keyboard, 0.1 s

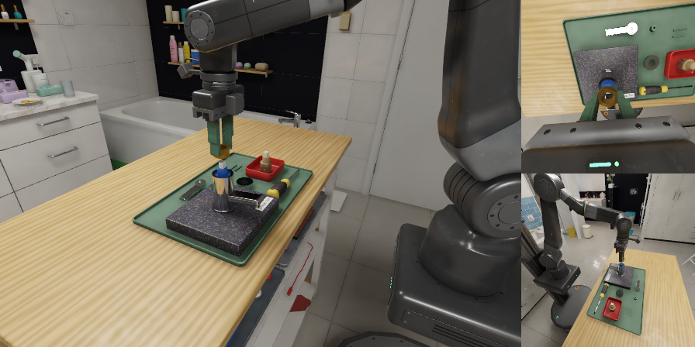R -77 233 560, -1 100 0, 46 0 89, 33. Base. Camera 419, 1 47 88, 100 -3 0

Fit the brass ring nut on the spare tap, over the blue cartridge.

> f1 x33
